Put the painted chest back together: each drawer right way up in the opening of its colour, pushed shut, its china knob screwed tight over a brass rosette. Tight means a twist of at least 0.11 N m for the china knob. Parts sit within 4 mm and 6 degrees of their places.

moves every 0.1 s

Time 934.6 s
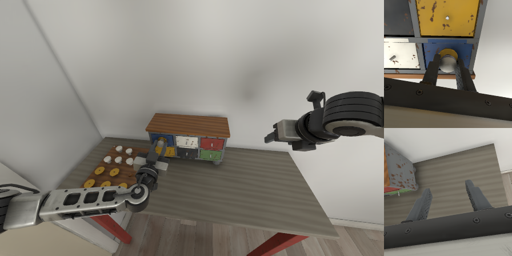C538 R574577326507583556599500489062e624515250 L472597345511500599406468511029e399577274

L500500500507500560500
L500500500507500560500e501490510
L500500501507500560500
L500500501507500560500
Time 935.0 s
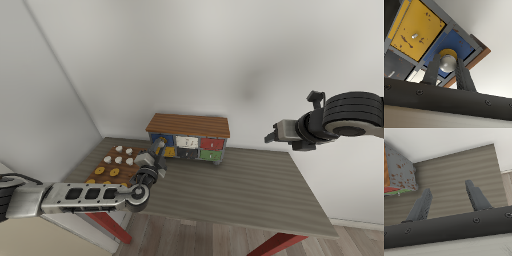C538 R574578326507583556599500489062e624515250 L472597345511500599466406504029e399573278

L500500500506500559500e501491510
L500500500506500559500
L500500501507500560500
L500501501507500560500e503490511
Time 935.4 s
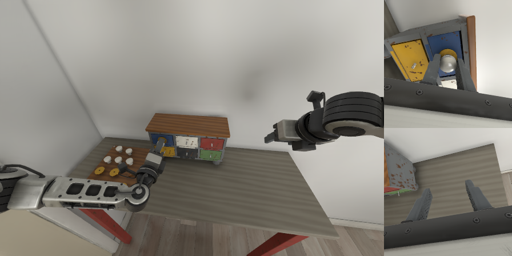C538 R574577326507583556599500489062e624515250 L472597345512499599551414494029e400569282

L500501501507500560500
L500501501507500560500
L500501501507500560500e504490511
L500501501507500560500
